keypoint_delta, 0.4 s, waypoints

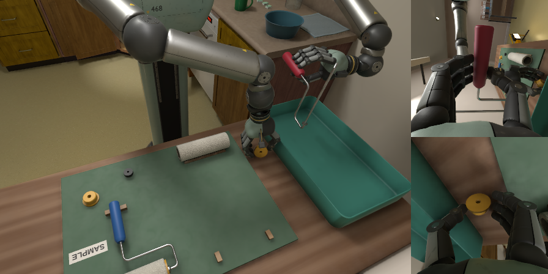R 209 648 544, 19 98 0, -98 19 0, 45, tips 0 -32 145, 23 31 146, 0 31 146, -23 31 146. L 295 401 658, -99 -1 -14, -1 100 0, 21, tips 0 22 144, 23 -17 146, 0 -17 146, -23 -17 146. Base. Camera 677, 2 74 67, 100 -3 0

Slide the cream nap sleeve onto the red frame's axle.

R501502499491502501508498501t500505500i500495500m500495500r500495500 L500500500500485500500514500t500468484i500517493m500517493r500517493 B500500500
